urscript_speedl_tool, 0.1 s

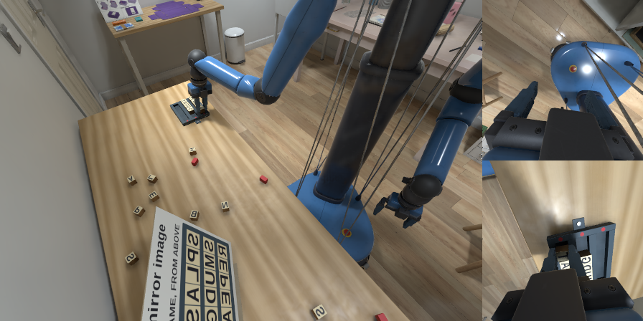R -224 628 849, -12 99 -4, -85 -12 -52, 25. L 530 823 364, 0 100 0, -84 0 54, 94. Base. Camera 1448, -4 77 63, 100 6 0

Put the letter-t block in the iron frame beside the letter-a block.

speedl(in_tool([-0.003, 0.014, 0.027, 0.54, -0.02, -0.04]), a=5) # right
rq_move(215) # right
speedl(in_tool([0.000, 0.000, 0.000, 0.00, 0.00, 0.00]), a=5) # left
rq_move(0) # left
set_base([0.000, 0.000, 0.00])
